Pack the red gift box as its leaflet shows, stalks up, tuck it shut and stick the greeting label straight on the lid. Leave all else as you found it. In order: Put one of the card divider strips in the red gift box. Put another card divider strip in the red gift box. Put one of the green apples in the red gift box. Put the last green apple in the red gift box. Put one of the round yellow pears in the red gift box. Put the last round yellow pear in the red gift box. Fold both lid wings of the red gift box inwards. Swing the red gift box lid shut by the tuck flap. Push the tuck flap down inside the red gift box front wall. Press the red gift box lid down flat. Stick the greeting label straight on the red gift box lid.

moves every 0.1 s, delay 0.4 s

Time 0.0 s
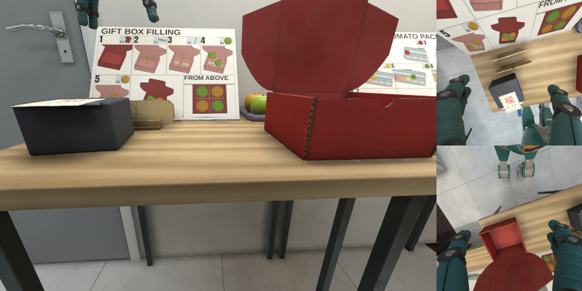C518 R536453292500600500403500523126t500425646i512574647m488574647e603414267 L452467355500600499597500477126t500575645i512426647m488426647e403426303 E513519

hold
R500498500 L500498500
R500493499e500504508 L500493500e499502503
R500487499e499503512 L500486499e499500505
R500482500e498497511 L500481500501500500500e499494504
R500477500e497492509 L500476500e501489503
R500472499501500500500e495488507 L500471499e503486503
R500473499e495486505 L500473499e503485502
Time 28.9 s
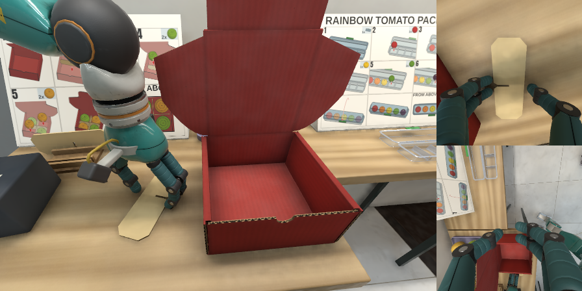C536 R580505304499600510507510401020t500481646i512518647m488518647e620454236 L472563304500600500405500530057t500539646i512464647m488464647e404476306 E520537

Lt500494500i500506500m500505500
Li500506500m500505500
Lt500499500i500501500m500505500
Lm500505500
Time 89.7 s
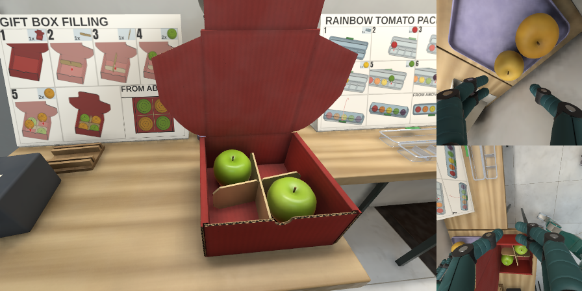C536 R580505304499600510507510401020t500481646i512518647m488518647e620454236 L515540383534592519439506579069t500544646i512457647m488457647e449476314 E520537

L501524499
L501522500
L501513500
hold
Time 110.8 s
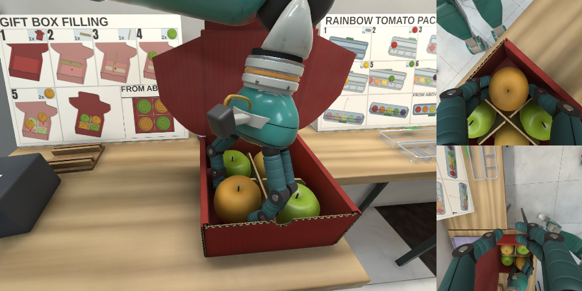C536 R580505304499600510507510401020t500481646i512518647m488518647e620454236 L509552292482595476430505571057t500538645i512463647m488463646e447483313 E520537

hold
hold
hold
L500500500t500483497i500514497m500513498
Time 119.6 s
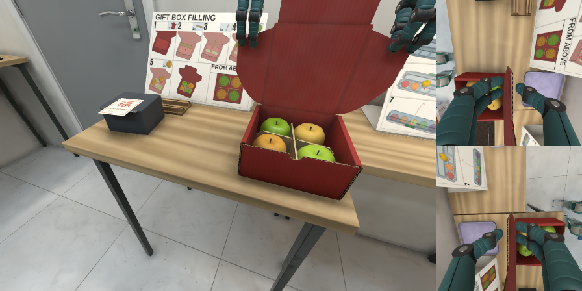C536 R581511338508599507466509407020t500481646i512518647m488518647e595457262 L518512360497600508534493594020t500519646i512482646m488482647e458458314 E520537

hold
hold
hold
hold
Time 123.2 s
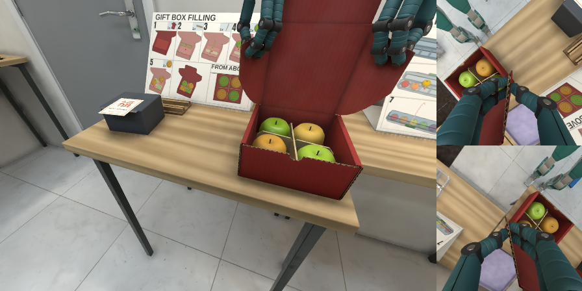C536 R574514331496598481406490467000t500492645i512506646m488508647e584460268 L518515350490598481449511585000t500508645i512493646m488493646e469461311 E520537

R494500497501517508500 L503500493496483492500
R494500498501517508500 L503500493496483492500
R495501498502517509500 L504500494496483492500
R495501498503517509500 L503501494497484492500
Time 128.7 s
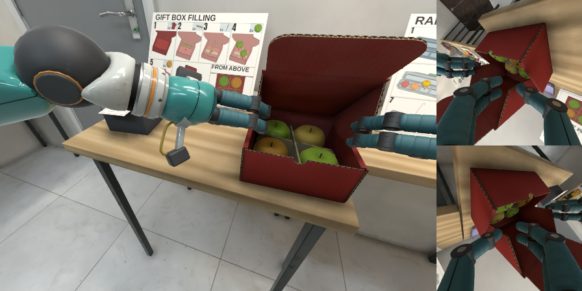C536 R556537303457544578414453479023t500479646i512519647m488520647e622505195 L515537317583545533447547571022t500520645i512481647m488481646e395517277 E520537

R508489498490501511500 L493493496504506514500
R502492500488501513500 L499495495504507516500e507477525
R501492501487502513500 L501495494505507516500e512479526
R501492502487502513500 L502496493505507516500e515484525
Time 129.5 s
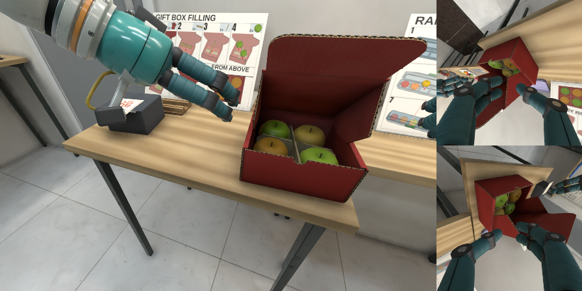C536 R567525295448550569427432495022t500480646i512519647m488519647e632474192 L501527313571565527446525580022t500520645i512481647m488481646e385497286 E520537

R498491502488501513500 L503495492505507516500
R499492502487502513500 L503496492505507516500
R499492502487502513500 L503496491504507517500
R499491502488501514500 L503496491504507517500
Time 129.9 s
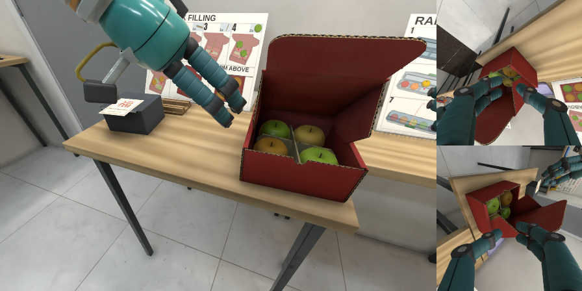C536 R566521295439551561442419510022t500480646i512519647m488519647e632472194 L502526309556579525451507587022t500520645i512481647m488481646e394492296 E520537

R499491501488501514500 L503496492505507517500e536483519
R499492501487502513500 L502497494504505512500e527482514
R499492502487502513500
R499493502488501513500e499503507
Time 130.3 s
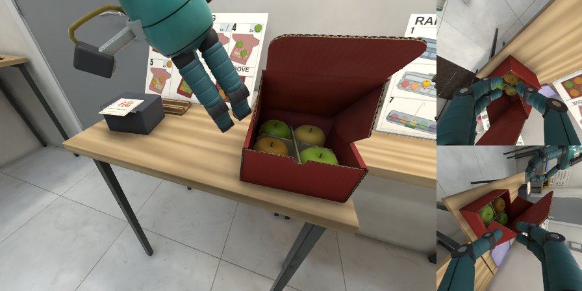C536 R565517296431549553459413527022t500480646i512519647m488519647e632475196 L503524305538589526461490591022t500520645i512481647m488481646e408488305 E520537

R499492502488501513500
R499492502488502513500 L500500500500500501500
R499492502488502513500
R499492501488501513500e497511504 L501500500500500500500
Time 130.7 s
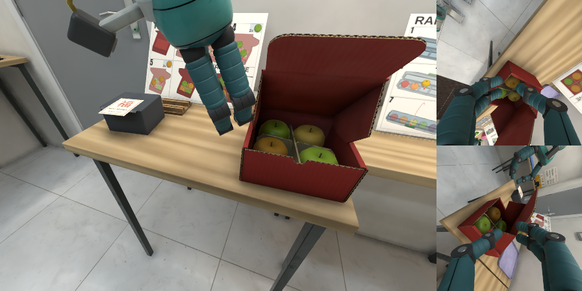C536 R565514296423544547478413545022t500480646i512519647m488519647e631477198 L503523303527592528468481593022t500520645i512481647m488481646e418482311 E520537

R499493501489501512500e496516503
R499496501491501509500e497514502
R499498500495501505500e498510501
R500498500498500502500
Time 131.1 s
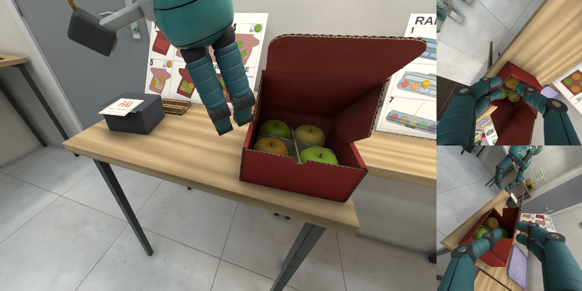C536 R564510297416536541495420560022t500480646i512519647m488519647e631479201 L503523303527592528469480593022t500520645i512481647m488481646e418482311 E520537

R500499500
hold
hold
hold
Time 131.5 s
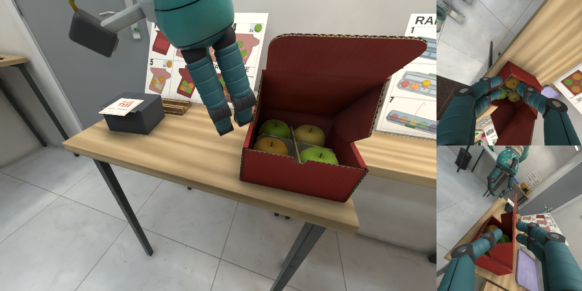C536 R564508297413531539505427568022t500480646i512519647m488519647e630484202 L503523303527592528469481593022t500520645i512481647m488481646e418482311 E520537

hold
hold
L500500499
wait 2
R499500501m500501500
R493500506497501501500t500497500i500503500m500503500
R486500511494502502500
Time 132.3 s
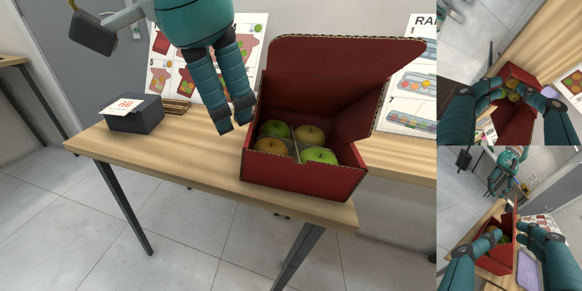C536 R564508297413530538505427568022t500480646i512519647m488519647e629485202 L503523303527592528468481593022t500520645i512481647m488481646e419482311 E520537

R483501511
R482504509
R483505508
R484505507
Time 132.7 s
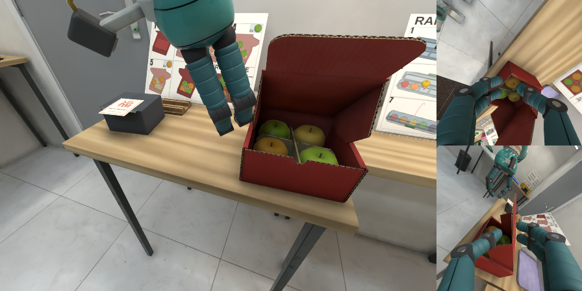C536 R562508299413531539506429570025t500478646i512520647m488520647e629485203 L503523303527592528469480593022t500520645i512481647m488481646e419482311 E520537

R490503504
hold
hold
hold
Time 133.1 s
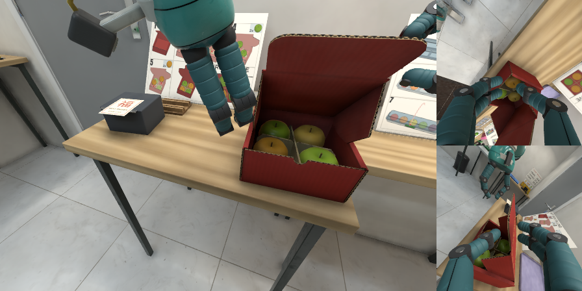C536 R555510303413531538507431572028t500477646i512522647m488522647e628487209 L503523303527592528468481593022t500520645i512481647m488481646e419482311 E520537

Rt500505500i500494500m500494500 Lt500495500i500505499m500505500
hold
Rt500505500i500494500m500494500
Rt500505500i500494500m500494500 Lt500496499i500504499m500503499
Rt500505500i500494500m500494500 Lt500499500i500499500m500501500
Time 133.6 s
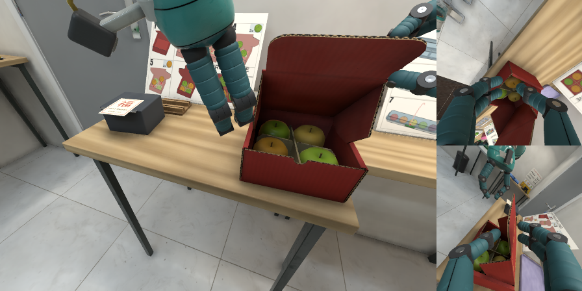C536 R553510303413531538507431572028t500477646i512522647m488522647e627488210 L503523303527592528469481593022t500520645i512481647m488481646e419482311 E520537

Rt500505500i500494500m500494500 Li500501500
Rt500505500i500494500m500494500
Rt500505500i500494500m500494500
Rt500505500i500494499m500496499
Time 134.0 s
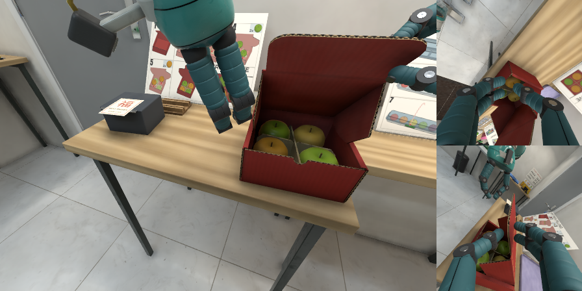C536 R553510303413531538507431572015t500483646i512515647m488514647e627488210 L503523303527592528469481593011t500514645i512486646m488486646e419482311 E520537

Rt500505500i500495499m500499499
R499502499504500499500t500501500i500498499m500497499 L500499503
R499504497511500497500t500506497i500494497m500493497 L501497508500501500500
R499506495516500495500t500512494i500489495m500488495 L502495507500502500500
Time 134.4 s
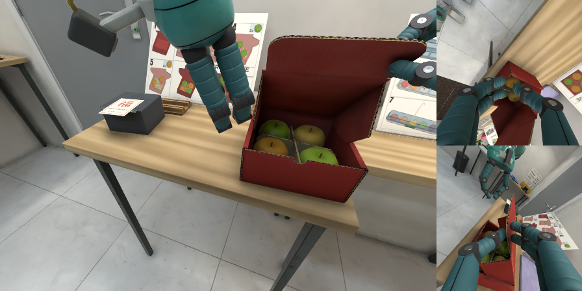C536 R553510303413531539507431572003t500489646i512509647m488509648e627488210 L503523303527592528468481593011t500515645i512486646m488486646e419482311 E520537

R499507495518500494500t500516492i500486494m500486494e500510486 L501493502
R499507494518500494500t500515492i500486494m500488495 L499492497
R500507495518500494500t500515492 L498492496
R500507496518500495500i500485493 L499493496
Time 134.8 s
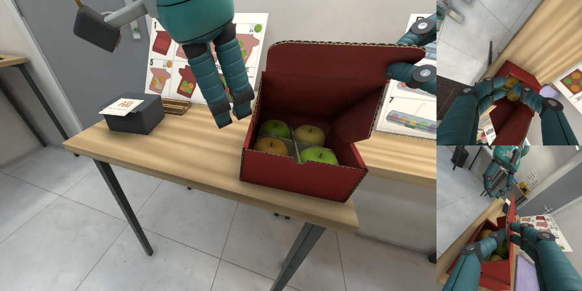C536 R553511303414529542505424564000t500491646i512508647m488507647e627490209 L504522305527592528469481593011t500515645i512486646m488486646e418482311 E520537

R500507496518500495500 L499493496
R500509496519501494500 L499493496
R500509497519501494500m500491496 L499493496
R500510497518500494500e489522487 L501494496
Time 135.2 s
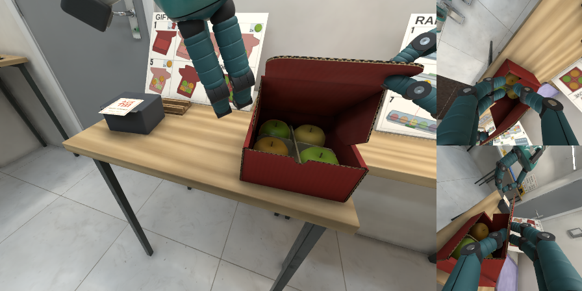C536 R552513301416526548498411545000t500491645i512508647m488505646e626495203 L503519304527592528470481593011t500515645i512486646m488486646e418480311 E520537

R499511497518500494500i500483492m500493497e487522488 L506496497
R499512498519500494500e485525488 L511498496
R500512498519500494500e482527489 L515499495
R500512499518501494500e480526490 L520500494
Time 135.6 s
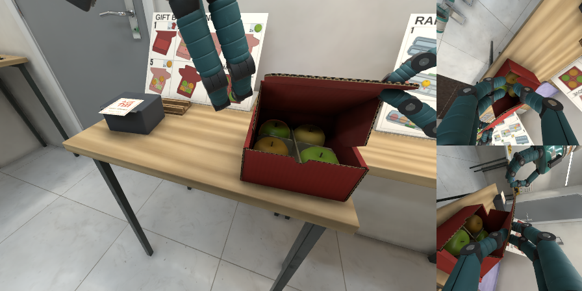C536 R552516299418518554491402519000t500491645i512509647m488504646e622504197 L503516302528592528470481593011t500515645i512486646m488486646e419478312 E520537

R500511500518501494500e479525492 L526500494
R499512500519500494500e478524494 L530503493
R499512500519500494500e478523496 L532506494
R500510502519500494500e478521498 L534508497
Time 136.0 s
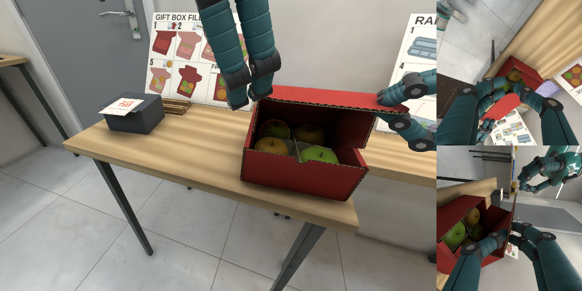C536 R551521298419509558482402489000t500491645i512509647m488504646e616515192 L508515300527592528470481593011t500515645i512486646m488486646e425478313 E520537

R500511502518500494500e478519501 L534514499
R500508503518501495500e480516503 L528517502
R501507504517501495500e482513504 L518519506
R500505504513500496500e486510505 L509516507
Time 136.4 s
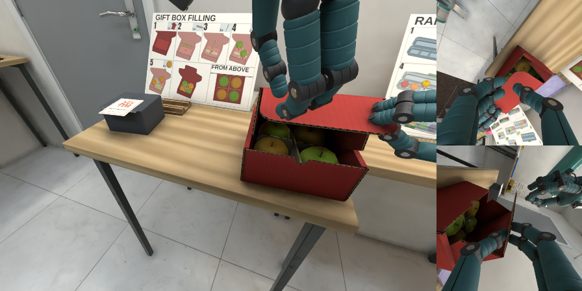C536 R551526297419499559474411464000t500491645i512509647m488504646e607525189 L521516297527592528470481593011t500515645i512486646m488486646e439479314 E520537

R500503503507500497500 L504509505
R500501502503500498500 L502504503
L501502501
hold
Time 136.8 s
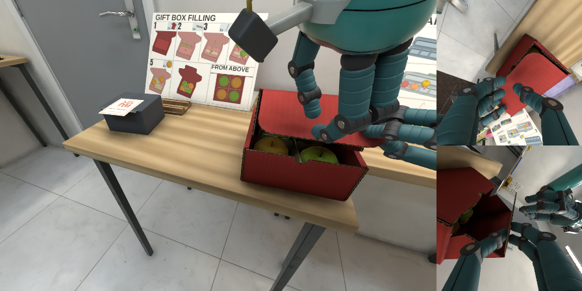C536 R552529298419491558468425443000t500491645i512509647m488504646e598532190 L531524299527592528470481593011t500515645i512486646m488486646e449483313 E520537

hold
hold
Rt500508496i500491496m500496498 L501505500500499500500
Rt500501500i500499500m500499500 L502509500500498500500
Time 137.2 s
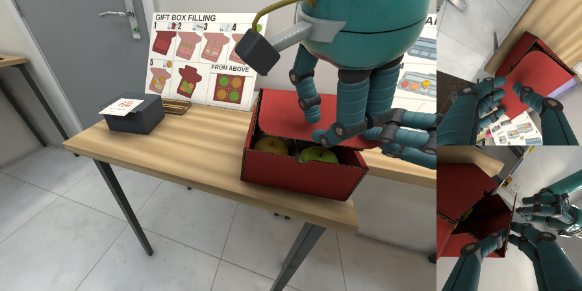C536 R552529299419490557466428439000t500491645i512509647m488504646e596533191 L532526300527592528470481593011t500515645i512486646m488486646e449485313 E520537

R501500500t500498500i500501500m500502500 L502507500
R504500498t500498500i500503500m500503500 Lt500501500
R513501491t500497499i500505500m500504500
R522502485t500495499i500506500m500509500 Lt500502501
R525498487499500498500t500495499i500504500
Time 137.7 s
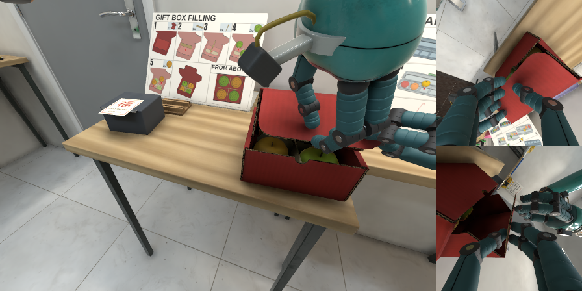C536 R552530299419490557466428439000t500490646i512509647m488505647e596533191 L533528300527592528469481593011t500514645i512486646m488486646e449486312 E520537

R523492494497498495500t500497500
R514483508495496490500e531475511 L501502501501500500500
R506476520492495486500t500501500 L501504501502500499500t500503501
R501473525491495484500m500501500 L501505501502500499500
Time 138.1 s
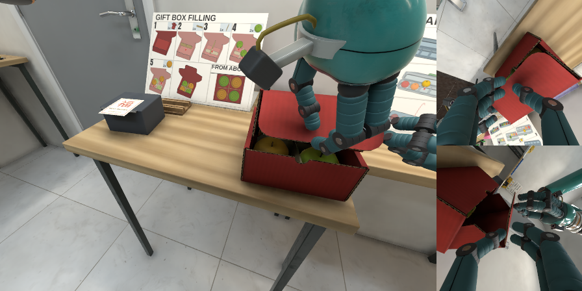C536 R557530295419490557466428439008t500486645i512513647m488509646e597533188 L533528299527592528468481593010t500514645i512486646m488486646e450486312 E520537

R500474526491495483500t500501500 L501505501502500499500
R497479527491495483500 L501506501503500499500
R495486528491495484500 L501506502503500499500
R492494530491495484500 L502505502502500500500t500503501
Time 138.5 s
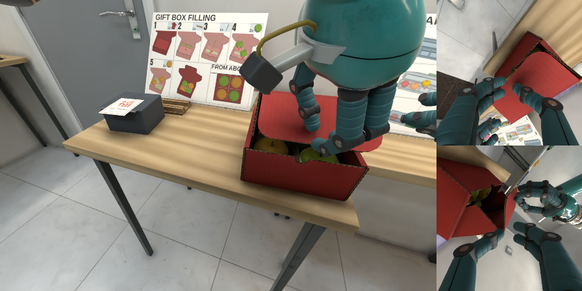C536 R563523299415509553458429444014t500483645i512515647m488514646e609523192 L533529299527591530468479592011t500514645i512486646m488486646e450486312 E520537

R489500531491495483500 L502504502502500500500t500503502
R486506531491495483500 L501504502503499499500t500503502
R484510531491495484500 L501505503
R483511532491495484500 L501505503502500500500
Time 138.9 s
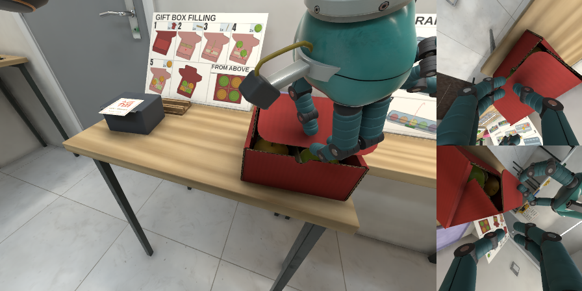C536 R562516310417536543445434449014t500484645i512515647m488515646e619507209 L533531300528590534468476592011t500515645i512486646m488486646e450488312 E520537

R483511531491495484500 L501504504503500500500t500503501
R485513526492495485500 L501504503503500499500
R487515518493496487500 L502505503502500499500
R491517505496498492500 L502505504503500499500
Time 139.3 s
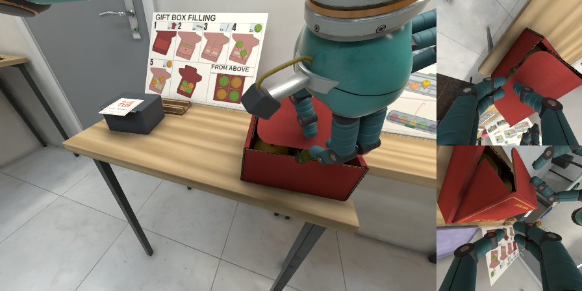C536 R556519323426559531434441453014t500484645i512515647m488515646e616496231 L534532301529588537467473590012t500515646i512486646m488486646e450489311 E520537

R495517494e501503497 L502506504504499499500
R498513491 L503508504504499499500
R499507494 L503510504504500499500t500502500
R498505496 L502512503504500499500e502503498
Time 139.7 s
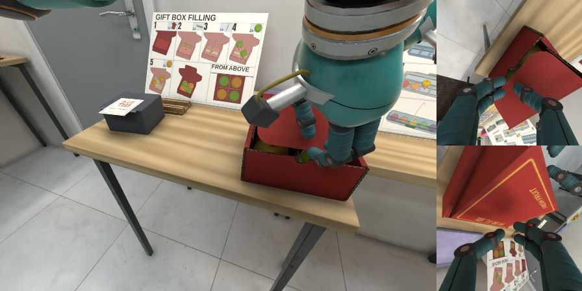C536 R551525333438576518426450454014t500484645i512515647m488515646e605488249 L534534302529587541467469589012t500516646i512486646m488486646e451489311 E520537

R498504496 L501513501504500499500
R498503496 L502513501504500499500
R499504496 L502513500503499499500
R499502497 L501508500
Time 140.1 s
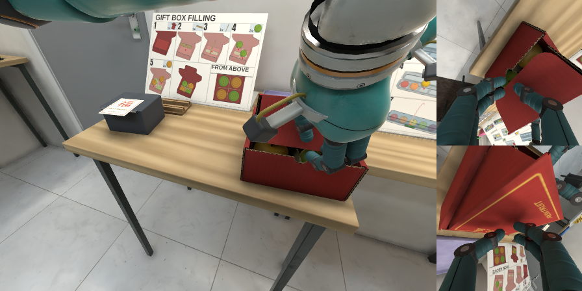C536 R550530329438577518426451455014t500484645i512515647m488515646e605490248 L535537304530583546465464587012t500515646i512486646m488486646e451491310 E520537

hold
hold
hold
R498503498 L500502500
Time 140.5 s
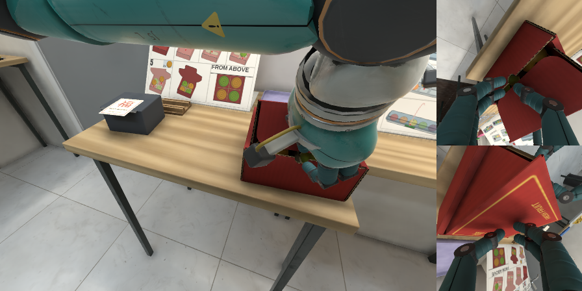C536 R549532328438577518426451455014t500484645i512515647m488515646e606491246 L536542304531580551464460585012t500516645i512486646m488486646e452494309 E520537

R496505495 L500505499501500500500
R496506492 L500505498
R495506491i500503500 L499503497
R494507490 L497496492
R493507490i500504501 L494491488
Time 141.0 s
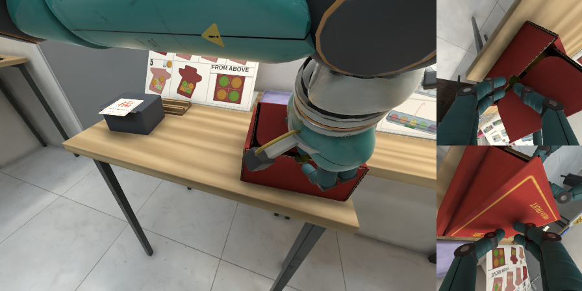C536 R548532327438576518426451455013t500484645i512514646m488515646e606491246 L536543303531580551464460584012t500515645i512486646m488486646e452494309 E520537

R493508489i500502501 L493487485t500500501
R492509489i500500501 L491487487t500499500
R493510490t500499501i500499500 L484486501e489490506
R494511492 L475485517t500499499e472484510
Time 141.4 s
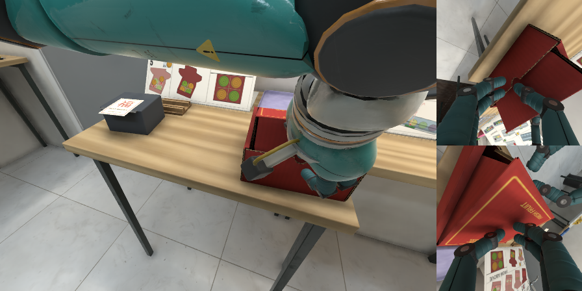C536 R546534324438576518426451455014t500484645i512515646m488515646e608493243 L535543301531580552464459584013t500517646i512486646m488486646e452496308 E520537

R495512494 L467483528e457480510
R496510496 L462482532e448477507
R498508498 L458483533501501501500e445475503
R498508498 L456486531503502503500e445475498
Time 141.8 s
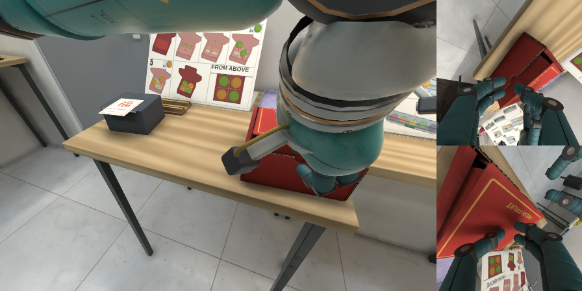C536 R543537320438577518426451455014t500484645i512516647m488515646e609495241 L529537299531580552464459584013t500516646i512486646m488486646e450494309 E520537

R499507499 L454492529505503506500e447477493
R499505500 L452496527507504508500e450477488
Rt500498501 L451500525508505508500e451478485
R499503499t500496501 L450501524508505508500e452478481
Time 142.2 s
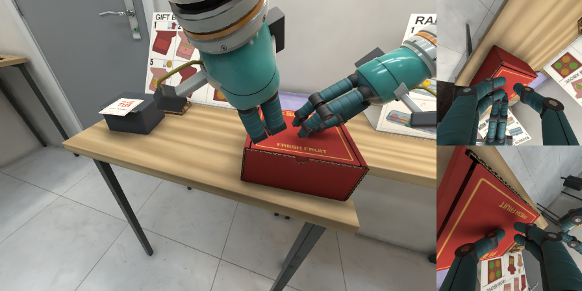C536 R542541318438577518426451455014t500484646i512515647m488515646e609497240 L512530313531579552465458584012t500515645i512486646m488486646e429484313 E520537

R499497499 L449502523508505509500e454479477
R500488500499501499500t500494502 L449501522508505509500e457478473
R501479502496506497500 L449503520508505508500e459478470
R501475504493510494500t500500501 L448505519508505508500e463478468
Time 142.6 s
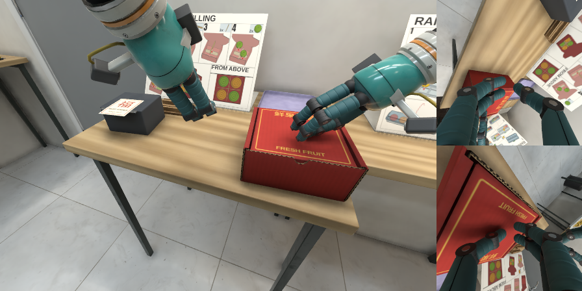C536 R542542318438576519426451454011t500487645i512515647m488515646e608498239 L491528324526577559476446581012t500515645i512486646m488486646e407474308 E520537

R503480509491512492500t500502499 L448506518508505509500e467478468
R506486515491512492500 L450505517508505508500e473478469
R505493514493509494500 L462504512506504506500
R504497511495505496500 L476503507504502504500
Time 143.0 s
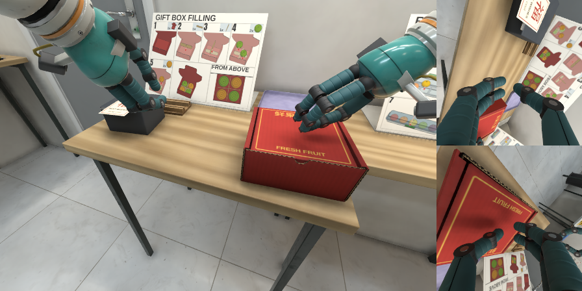C536 R542537318442579519422452461017t500482646i512515647m488515646e609495240 L469529333521573566490435575012t500515645i512486646m488486646e388465297 E520537

R504498509496504497500 L484502505503501503500e492500489
R503498508497504498500 L485502505502501503500e488505486
R503498507497504497500 L483503506502502502500e488510483
R503498507497504497500 L483503506503502502500e487512482
